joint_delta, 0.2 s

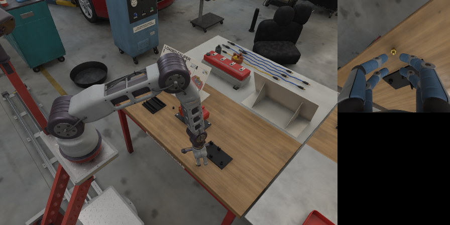R joints 35 63 105 -19 2 -72, 555 -324 57, 14 -11 -98, 57 82 -1, 25, tips 18 -20 146, 18 20 146, -18 21 147, -18 -21 147. Torso joints 630. Base. Camera -18 -668 1149, 47 48 -74, 71 -70 -1

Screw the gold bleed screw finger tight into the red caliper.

R501504495629503330500t500500500i500499501m500500501r500500500
